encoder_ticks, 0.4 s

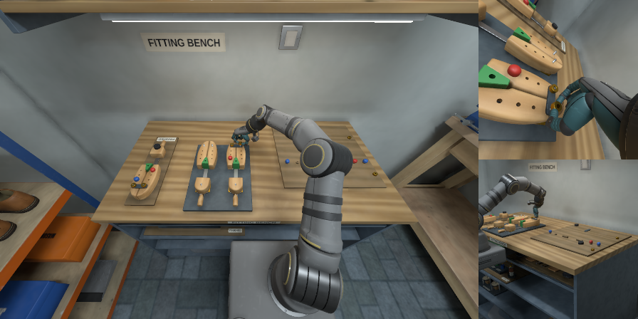R joints 17 48 39 71 4 46 -59, 593 155 65, 0 0 -100, 46 89 0, 6, tips 15 25 90, 15 50 91, 5 38 53. Torso joints 473. Base. Head 0 49. Camera 18 159 622, 65 0 -76, 0 -100 0
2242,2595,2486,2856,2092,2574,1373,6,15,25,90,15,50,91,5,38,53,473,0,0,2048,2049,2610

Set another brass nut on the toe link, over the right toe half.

2241,2601,2485,2859,2091,2566,1370,0,15,29,89,16,46,89,5,37,54,473,0,0,2048,2048,2610
